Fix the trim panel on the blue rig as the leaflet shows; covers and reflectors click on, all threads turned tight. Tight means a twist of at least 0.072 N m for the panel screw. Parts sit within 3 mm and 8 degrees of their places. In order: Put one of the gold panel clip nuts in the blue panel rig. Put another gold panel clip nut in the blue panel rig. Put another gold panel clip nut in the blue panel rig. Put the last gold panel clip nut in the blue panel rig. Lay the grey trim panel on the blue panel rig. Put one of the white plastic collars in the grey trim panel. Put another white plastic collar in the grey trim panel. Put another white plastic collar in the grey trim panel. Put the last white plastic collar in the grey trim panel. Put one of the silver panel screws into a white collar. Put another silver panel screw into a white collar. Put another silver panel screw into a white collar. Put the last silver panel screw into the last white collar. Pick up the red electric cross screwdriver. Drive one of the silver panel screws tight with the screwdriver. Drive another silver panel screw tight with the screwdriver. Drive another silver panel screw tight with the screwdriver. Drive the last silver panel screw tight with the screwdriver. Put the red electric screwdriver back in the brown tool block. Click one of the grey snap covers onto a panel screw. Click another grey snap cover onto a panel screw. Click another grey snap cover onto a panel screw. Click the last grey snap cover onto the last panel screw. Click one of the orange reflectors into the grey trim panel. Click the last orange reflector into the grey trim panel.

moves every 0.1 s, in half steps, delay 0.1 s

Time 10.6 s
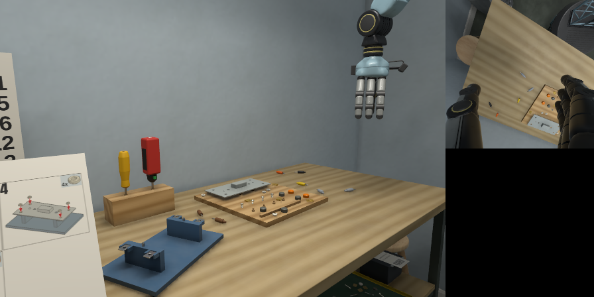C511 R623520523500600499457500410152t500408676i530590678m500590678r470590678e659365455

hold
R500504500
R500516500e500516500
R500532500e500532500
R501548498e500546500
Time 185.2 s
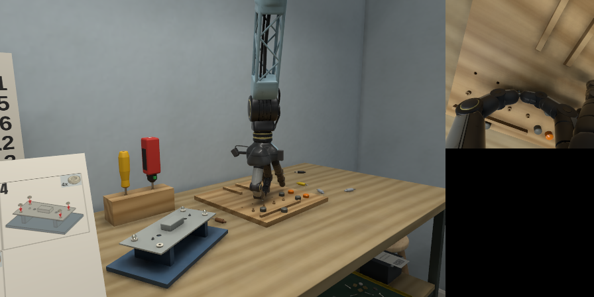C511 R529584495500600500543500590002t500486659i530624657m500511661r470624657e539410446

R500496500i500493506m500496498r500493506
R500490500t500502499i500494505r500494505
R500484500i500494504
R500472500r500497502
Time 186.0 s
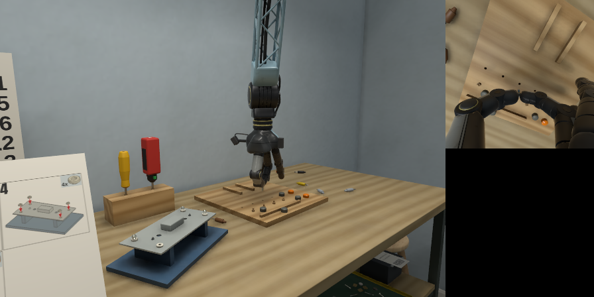C511 R529572494500600500541500591002t500486658i530611667m500510660r470614666e539401444

R451450421498482499500
R437480399498478499500
R436494394498474499500
R434500393498472499500
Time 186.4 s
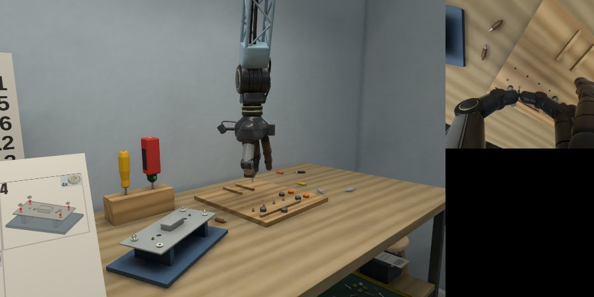C511 R519563477500600500528500596002t500486658i530611668m500510660r470611667e534388434

R435500394500472500500
R436500394500470500500
R435500391498470499500
R434502393498470499500
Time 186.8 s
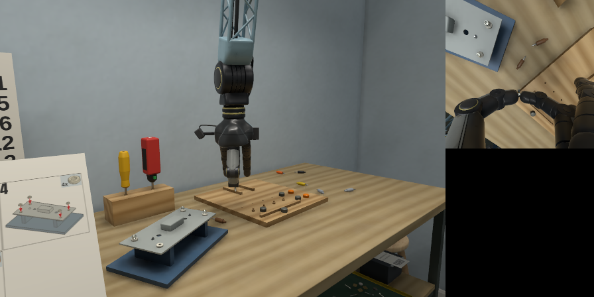C511 R505563455500600500507500600002t500486658i530611668m500510660r470611667e524385423

R435500396498470499500
R436500394498470499500
R436500394500470500500
R434500393500472500500
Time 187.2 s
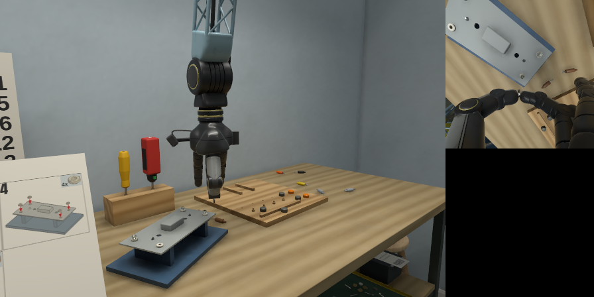C511 R491563433501600499485501599002t500486658i530611668m500510660r470611667e514384409

R434500393500472500500
R436500396500476500500
R440500403500480500500
R448502413499484502500
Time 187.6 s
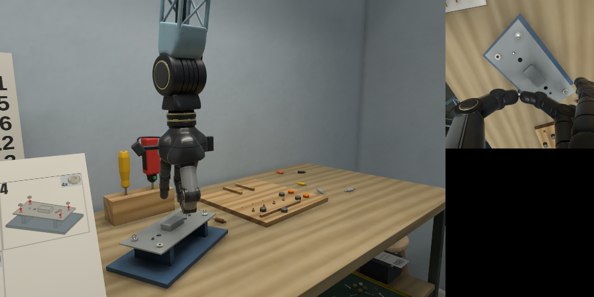C511 R478563411501600500467500594002t500486658i530611668m500510660r470611667e505384391

R457506428499488502500
R469514450500492500500
R483522472500494500500
R493522488
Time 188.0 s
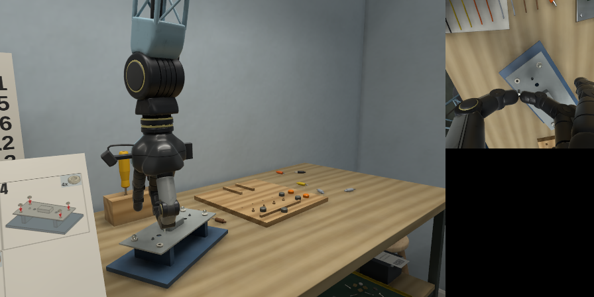C511 R470565398501600500459500591002t500486658i530611668m500510660r470611667e500385378

hold
R500502500
hold
hold
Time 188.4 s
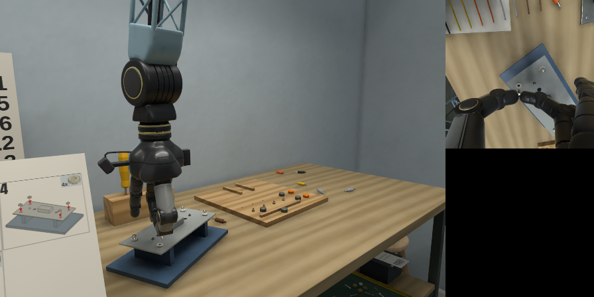C511 R469568397501600500458500591002t500486658i530611668m500510660r470611667e498388378

hold
hold
hold
hold
R496500498
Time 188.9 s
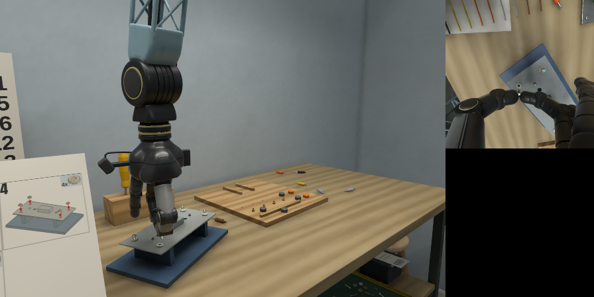C511 R469568397501600500458500591002t500486658i530611668m500510660r470611667e498388378

R494502495
R492504494
R494506495499500502500
R496506498
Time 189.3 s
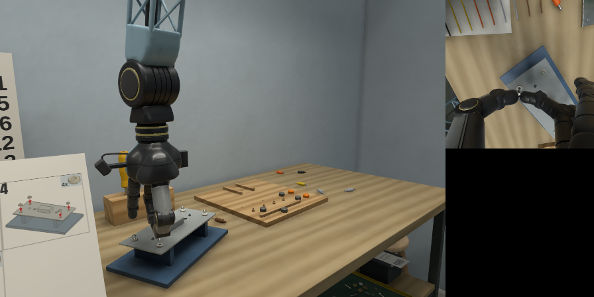C511 R468568396501600500458500591002t500486658i530611668m500510660r470611667e498389377

R501506503
R502506501
R502504501
R502504501
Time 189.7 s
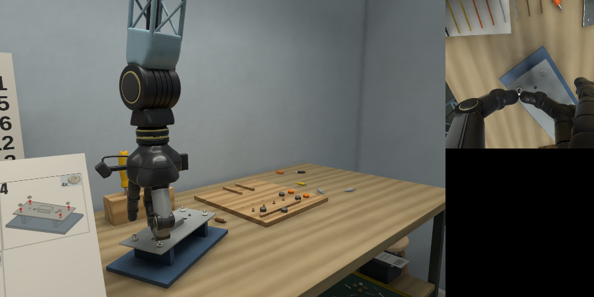C511 R468570396500600500458500591002t500486658i530611668m500510660r470611667e498390378

hold
R502502501
R502502501
R502504501
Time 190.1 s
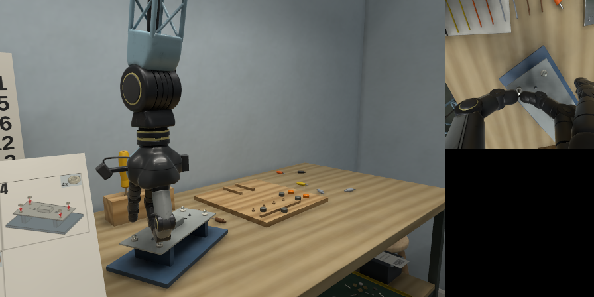C511 R468570396500600500458500591002t500486658i530611668m500510660r470611667e498390379

R500504500
R500506500
R500506500
R500508500
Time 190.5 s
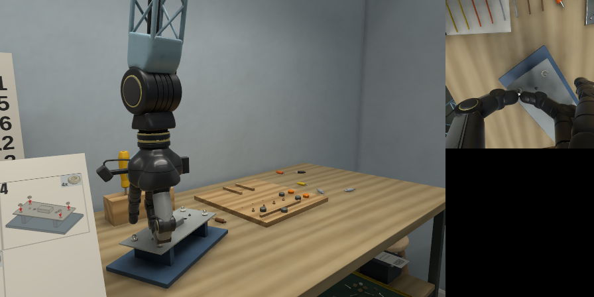C511 R468571396500600499458500591002t500486658i530611668m500510660r470611667e498391379

R500508500
R500508500
R500506500
R500504500
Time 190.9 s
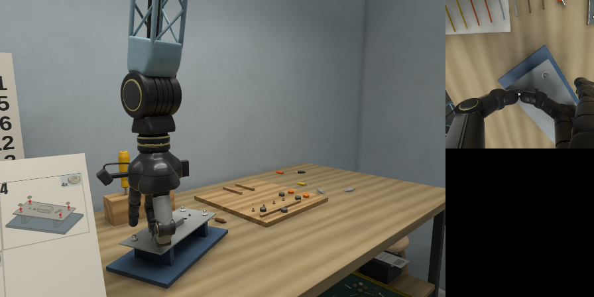C511 R468573396500600499458500591001t500486658i530611668m500510660r470611667e497393379

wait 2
Rt500501499m500498499
Rt500500499m500499500
Rt500499500m500501500
Rt500499500
Rt500498500m500502500
Rm500502500
Rt500495500i500505497m500506500r500505497
Ri500509494m500506500r500509494
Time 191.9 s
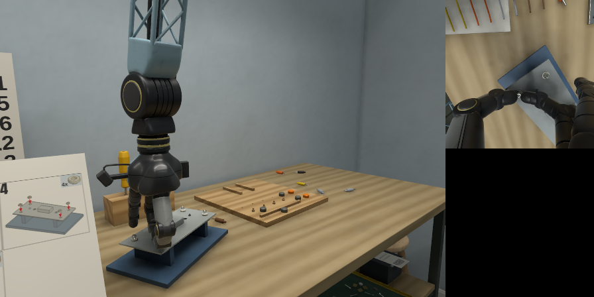C511 R468573396500600499458500591005t500483658i530611667m500512660r470611667e497393379

Ri500510492m500505500r500510493
Ri500507494r500508494
Ri500505495r500505496
Ri500504497r500503497
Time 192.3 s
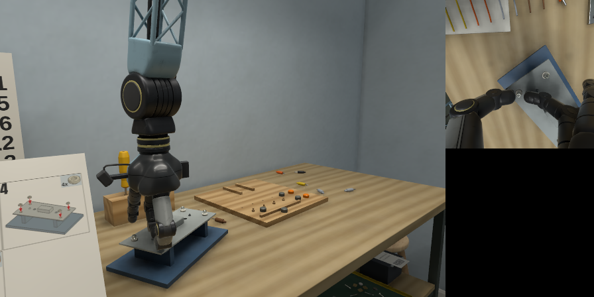C511 R468573396500600499458500591015t500480658i530622659m500518660r470623659e497393379

R501490503
R500472504
R497452516
R490436531
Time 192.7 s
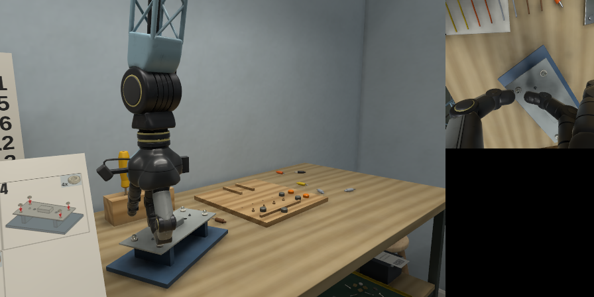C511 R468570397500600500458500591015t500480658i530625657m500518660r470624657e498391379

R487432540501500498500
R488438543
R492456531
hold
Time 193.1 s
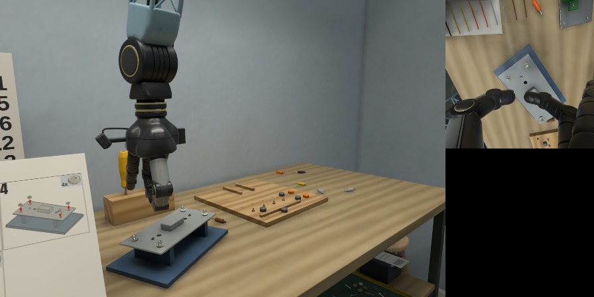C511 R466556405500600500458500591015t500480658i530625657m500518660r470624657e502381379

R498496504
hold
hold
Rt500497503i500498501m500503503r500499501
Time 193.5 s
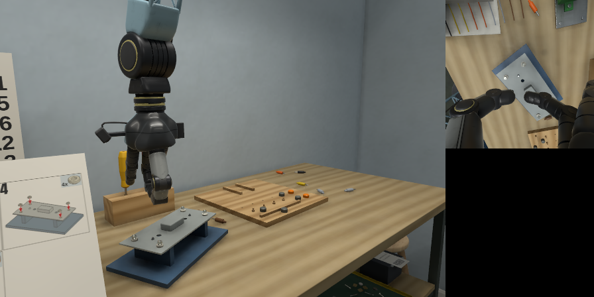C511 R465555406500600500458500591015t500480658i530625657m500518660r470624657e503380380

Rt500483514i500491507m500518513r500491507
Rt500459521i500480514m500544520r500479515
Rt500442516i500472517m500558515r500471518
Rt500445505i500475514m500551504r500475514
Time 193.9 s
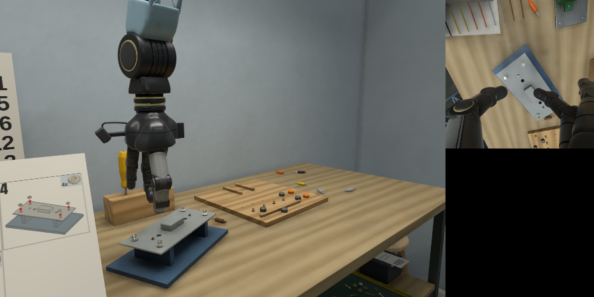C511 R465555406500600500458500591072t500454676i530610668m500549679r470610668e502380380

Rt500467497i500485507
Rt500483496m500513497r500494503
hold
hold
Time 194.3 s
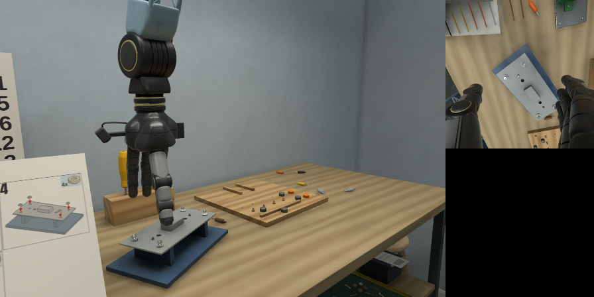C511 R465555406500600500458500591152t500410677i530591678m500589679r470591678e502380380

R498482514t500502499i500496500m500497499r500496500
R493462532500498500500t500506499i500493500m500493500r500493500
R485444559500494500500t500509499i500491500m500491500r500491500e518472513
R483438578500490500500t500509499i500490500m500491500r500490500
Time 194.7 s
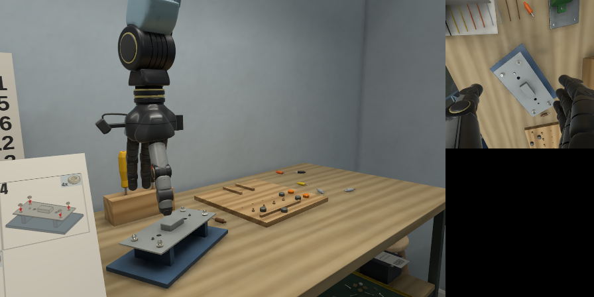C511 R464550410500600500457500591148t500413677i530584678m500584678r470585678e504377381

R476432593500488500500t500509500i500490500m500490500r500490500
R476430602501486498500t500508500i500490500m500490500r500490500
R475428603498484499500t500507500i500490500m500490500r500490500
R473428602498482499500t500506500i500489500m500490500r500490500
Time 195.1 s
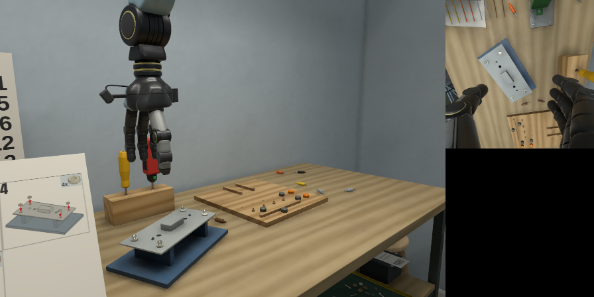C511 R460536430501600500449500586125t500424676i530571678m500571679r470572679e509372387

R474428605500480500500t500507500i500489500m500489500r500489500
R474430605500480500500t500508500i500489500m500489500r500489500
R473438607500482500500t500508500i500489500m500489500r500489500
R473454611500484500500t500509500i500489500m500489500r500489500
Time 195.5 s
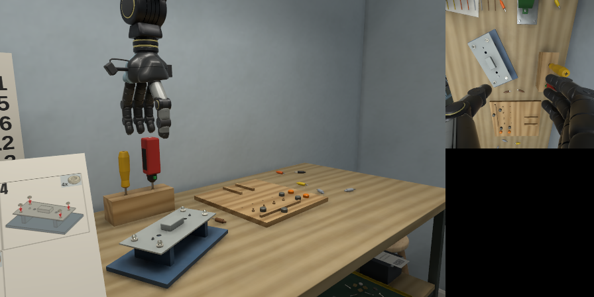C511 R454521452501600499437501578103t500432677i530558678m500558678r470558679e515370397

R472482615500484500500t500509500i500490500m500489500r500489500
R472506613502486501500t500510500i500495500m500496500r500496500
R476522597502490501500t500510500i500496500m500496500r500496500
R481528577502492501500t500510500
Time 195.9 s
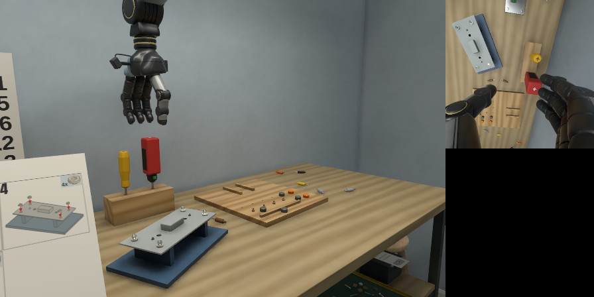C511 R449518475501600499429501571083t500442677i530548678m500548678r470548679e517379410

R487532549t500498500i500499500m500499500r500499500
R492532527t500500499i500497499m500497499r500497499
R495520511501498503500t500501499i500499500m500499500r500499500
Rt500504499
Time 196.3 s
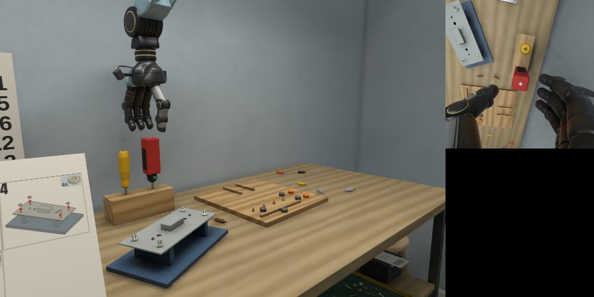C511 R446524485501600499427501569077t500445676i530545678m500545678r470546678e516392417

Rt500505500
Rt500505500
Rt500502500i500499500m500498500r500498500
Rt500501500i500501500m500500499r500499500
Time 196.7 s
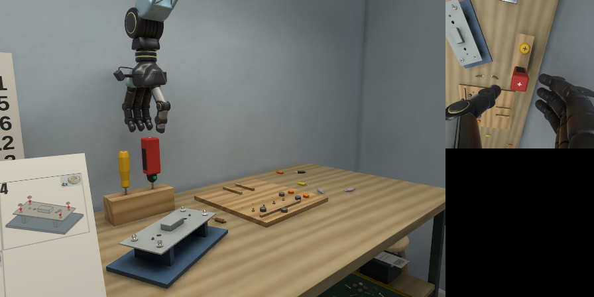C511 R446525485500600500427501568072t500450676i530545678m500546678r470546678e516393418

Rt500502500i500501500
Rm500501500
R501502498500502500500
R503514493500508500500
R506528487500516500500
R503550488499518497500
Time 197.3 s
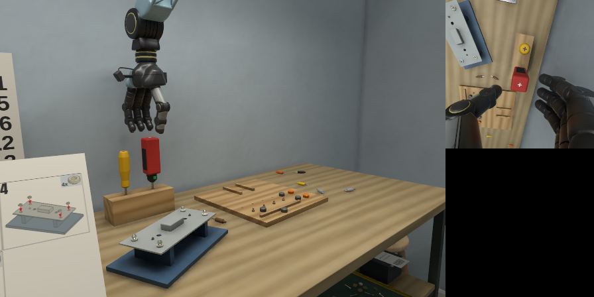C511 R446526484500600500428500570071t500452676i530546678m500546678r470545678e516393417

R501566494501516498500
R501576498500510500500
R502576501
R503570499
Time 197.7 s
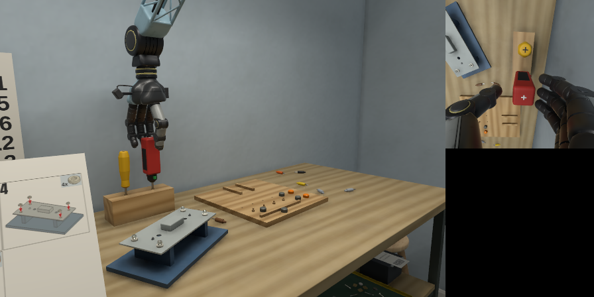C511 R447538483501600499437501577071t500452676i530546678m500546678r470545678e513401417

R500562500
R500546500
R503534499
R500516500
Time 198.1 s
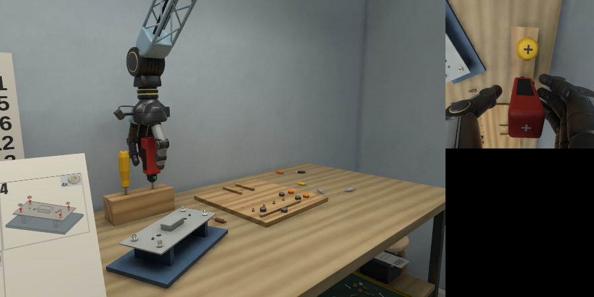C511 R447551482501600499437502577071t500452676i530546678m500546678r470545678e512411419

R500506500
hold
hold
hold
Rt500502500i500498500m500498500r500498500
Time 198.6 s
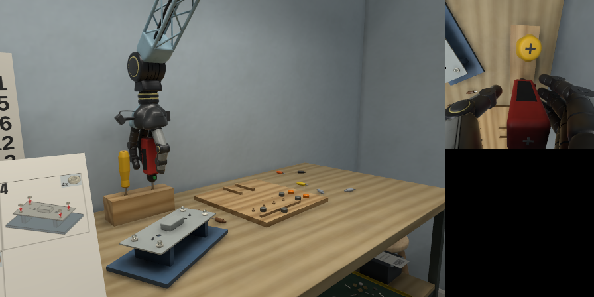C511 R447553482501600499437501577071t500452676i530546678m500546678r470545678e512413419

Rt500505500i500495500m500495500r500495500
Rt500508500i500491500m500492500r500491500
Rt500511500i500489500m500489500r500489500
Rt500512500i500489500m500489500r500489500
Rt500512500i500489500m500493500r500489500
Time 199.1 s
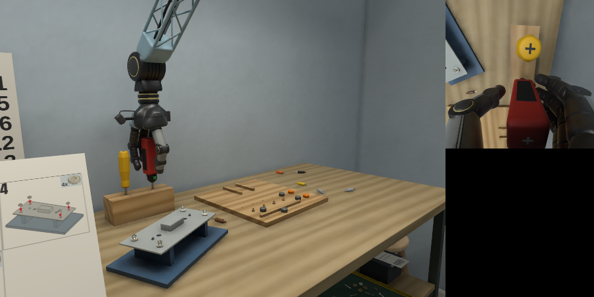C511 R447553482501600499437501577053t500461676i530536678m500537678r470535679e512413420

Rt500512500i500489500m500502500r500489500
Rt500512500i500489500r500494500
Rt500505500i500495500r500494500
Rt500501499i500499499m500499499r500498499
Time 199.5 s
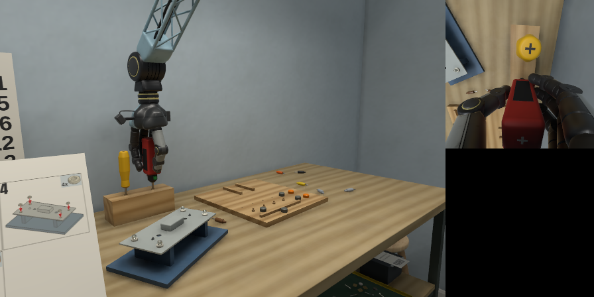C511 R447553482501600499437501577040t500473676i530524679m500537678r470525679e512413420

Rt500511496i500495498m500492499r500492498
Rt500523491i500489496m500486497r500487495
R500498500t500524490i500488496m500486497r500487495
R500494500t500520492m500483496r500492497
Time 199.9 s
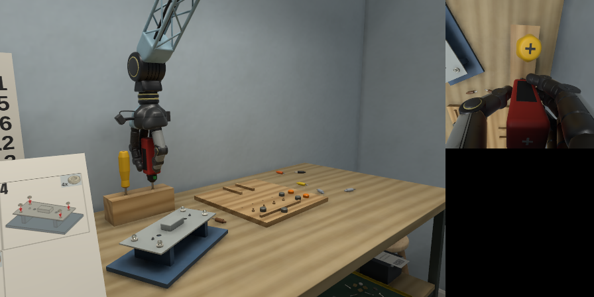C511 R447554482501600499437501577036t500478675i530519676m500537678r470517676e512413419

R500486500i500496499m500479495r500497500
R500474500t500519492m500477495
R500458500t500521491i500496500m500476495r500497500
R500432500t500523490i500495499m500475494r500495499
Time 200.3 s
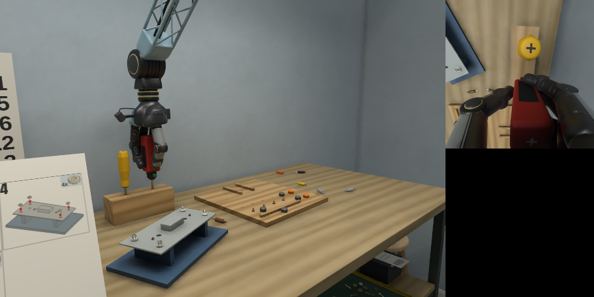C511 R447551482501600500437501577036t500479674i530516676m500538678r470515676e512411419

R502410496t500523489m500474493r500495498
R512398484t500523490m500473493
R527408466t500521491i500497499r500497499
R546440440498496499500t500520492r500498500
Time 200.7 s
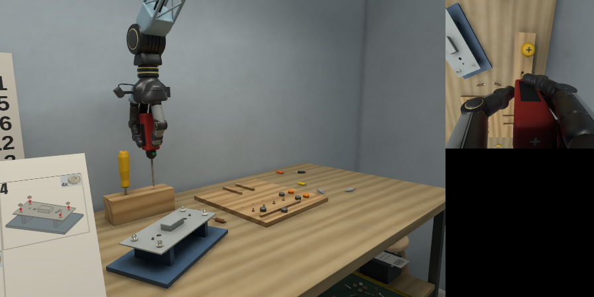C511 R448533481500600500437500577036t500480674i530514676m500539679r470513676e514397417

R564478417499494497500t500519492i500498499m500474493r500499500
R572500406499494497500t500518493i500498500
R572504406498494499500t500517493i500499500m500475493r500499500
R569504411498494499500
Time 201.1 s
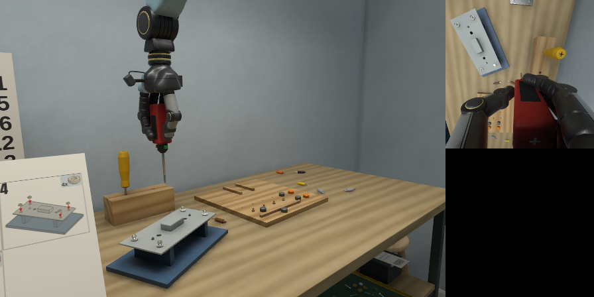C511 R461529464501600500434501575036t500480674i530514676m500539679r470514676e518377409

R566506418t500516494m500476494r500500501
R553508430501496498500i500500499
R543512443t500515494i500501500r500501500
R529516463498498499500m500478494
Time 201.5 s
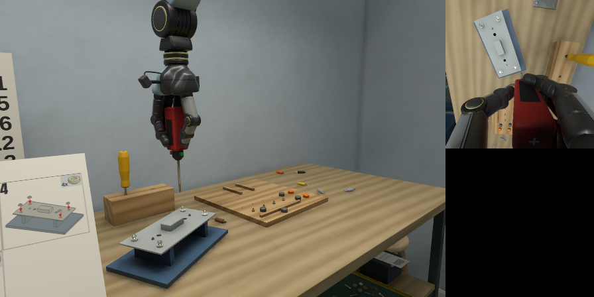C511 R474531448501600500431500573036t500480675i530514676m500539679r470514677e521366403

R516520481t500514494i500501501
R507514495m500476494
R501504498
hold
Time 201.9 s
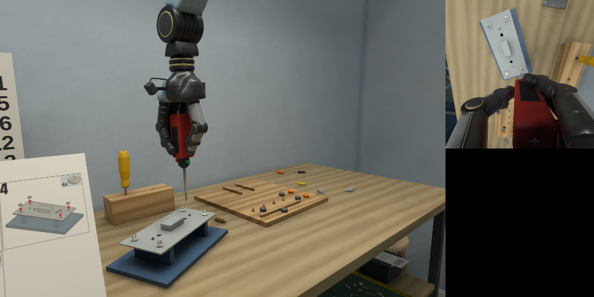C511 R477534444501600499431501572036t500480675i530515676m500539679r470514676e521366403

hold
hold
hold
hold
R499502493503500504500m500476493r500502501
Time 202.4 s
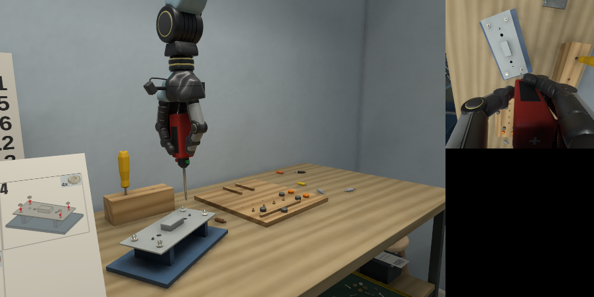C511 R477534444501600499431501572036t500480675i530515676m500539679r470514676e521366403

R497506488505500507500
R495506487506500505500
R495504491
R497504496
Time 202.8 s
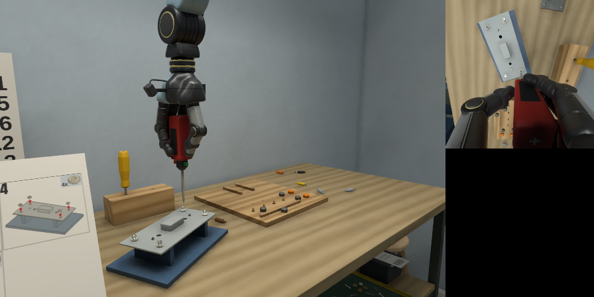C511 R476535442498600502431497572036t500480675i530515676m500539679r470514677e520366402

R499504502
R501502503
hold
hold
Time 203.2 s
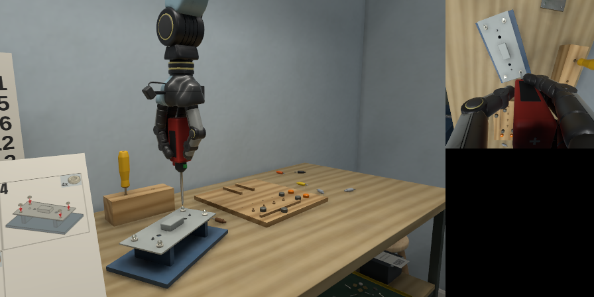C511 R475536442498600502431497572036t500480675i530515676m500539679r470514677e519367401

hold
R501500498
R501502498
R499504497
R500504500
